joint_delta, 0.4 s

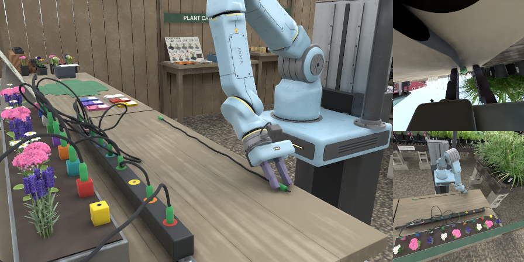R joints -8 49 19 131 108 35 -18, 397 287 15, 0 70 -71, -100 -1 0, 25. Torso joints 516. Base. Camera 886 800 352, -47 -83 -30, -87 49 0

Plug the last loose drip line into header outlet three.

R498500497500503501495475 B500500500
